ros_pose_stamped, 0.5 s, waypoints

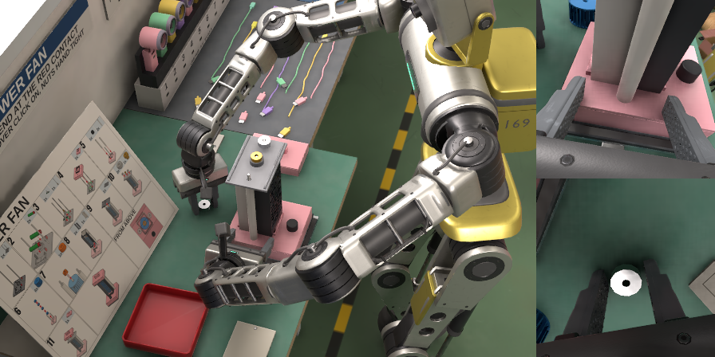R 523 -78 12, 0 0 -100, 92 39 0, 35. L 426 66 60, -35 -84 -41, -93 38 0, 73. Base. Camera 413 1163 1459, -2 -67 -74, -100 7 -4
right_pose: {position: {x: 0.5231, y: -0.0778, z: 0.0121}, orientation: {x: 0.554, y: 0.832, z: 0.001, w: 0.001}}
right_gripper: {position: 0.0347}
left_pose: {position: {x: 0.4264, y: 0.0659, z: 0.0601}, orientation: {x: 0.468, y: -0.699, z: 0.302, w: 0.449}}
left_gripper: {position: 0.0730}
base: {forward: 0.0000, left: 0.0000, turn_left: 0.000}

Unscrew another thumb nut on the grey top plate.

right_pose: {position: {x: 0.5237, y: -0.0778, z: 0.0337}, orientation: {x: 0.557, y: 0.830, z: 0.001, w: 0.002}}
right_gripper: {position: 0.0336}
left_pose: {position: {x: 0.4262, y: 0.0671, z: 0.0561}, orientation: {x: 0.470, y: -0.701, z: 0.299, w: 0.446}}
